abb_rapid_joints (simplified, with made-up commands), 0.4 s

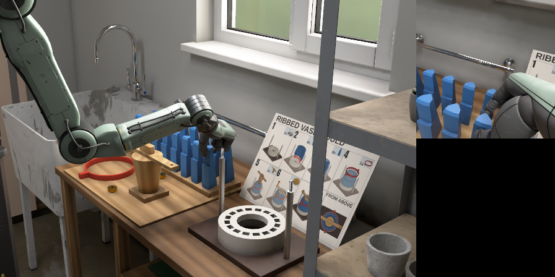R joints 36 12 94 34 -74 -12, 615 -195 159, 16 39 -90, 96 -27 6, 9, tips 20 36 149, 22 75 150, 8 53 80, -13 49 71. Torso joints 738. Camera -701 -1155 814, 75 56 -35, 59 -80 0
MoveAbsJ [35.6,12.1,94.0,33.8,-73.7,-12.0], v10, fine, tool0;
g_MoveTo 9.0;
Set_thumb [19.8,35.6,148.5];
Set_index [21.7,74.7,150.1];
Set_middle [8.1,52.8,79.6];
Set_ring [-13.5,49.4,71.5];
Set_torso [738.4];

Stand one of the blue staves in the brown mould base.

MoveAbsJ [35.5,12.9,97.3,32.6,-77.2,-9.1], v80, fine, tool0;
g_MoveTo 0.0;
Set_thumb [21.9,55.5,142.8];
Set_index [24.2,56.0,144.1];
Set_middle [8.1,53.8,75.9];
Set_ring [-13.5,50.4,68.5];
